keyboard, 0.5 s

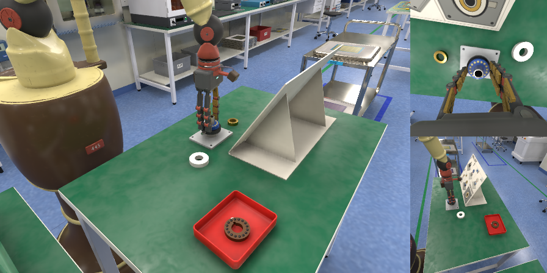R 4 420 737, 0 100 0, -50 0 -87, 60. Camera 486, -2 55 84, 100 3 0

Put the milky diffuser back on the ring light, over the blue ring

> r16 s1 z8
